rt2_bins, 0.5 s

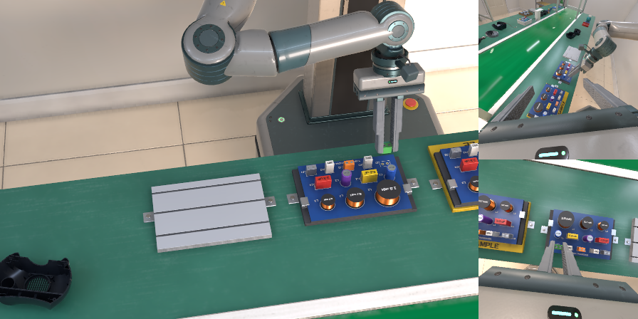R 519 -109 75, 35 0 -94, 0 -100 0, 19. L 547 191 312, 19 -79 -58, -86 -42 29, 128. Base. Camera 1511 -536 1306, -63 8 -77, 15 99 -2

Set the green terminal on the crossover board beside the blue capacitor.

0 128 129 114 128 128 128 255 128 128 128 128 128 128 0 128 128 128
